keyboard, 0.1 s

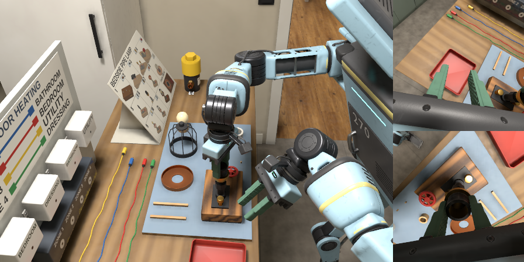R 37 754 736, 0 100 0, -55 0 -84, 36. L 88 688 543, -68 71 -18, -25 1 97, 35. Base. Camera 927, -3 64 77, 100 4 0

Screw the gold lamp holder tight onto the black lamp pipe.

R> e12 x11
